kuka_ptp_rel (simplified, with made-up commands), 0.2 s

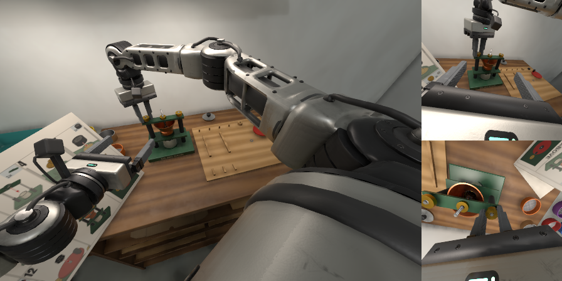R joints 94 22 -96 50 -84 89 -150, 596 -195 184, 0 0 -100, 4 100 0, 24. L joints 85 29 -106 124 -14 -47 -81, 431 -88 241, 63 -76 -17, -77 -64 0, 106. Torso joints 404. Base. Head -44 44. Camera 99 -57 501, 52 -50 -69, -70 -72 0

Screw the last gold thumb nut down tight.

R: PTP_REL {A1 0.30, A2 0.04, A3 -0.84, A4 0.09, A5 0.71, A6 -0.48, A7 21.17}
R: GRIP(0.0)
L: PTP_REL {A1 -0.05, A2 -0.03, A3 -0.02, A4 -0.06, A5 -0.06, A6 0.02, A7 0.03}
